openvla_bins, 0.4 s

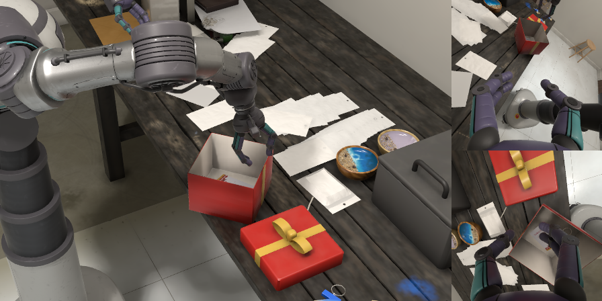R 58 8 1187, 25 82 51, -93 34 -10, 30, tips 0 -21 96, 8 20 97, -8 20 97. L -183 -252 1362, 49 86 -11, -57 22 -79, 34, tips 0 23 96, 8 -22 97, -8 -22 97. Camera 915, 0 -77 -64

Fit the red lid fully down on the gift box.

155 169 101 90 76 110 91 128 128 128 128 128 128 128 128 128 128 128 128 128 128 128 104 128 128 128 128 128 128 128 128 128
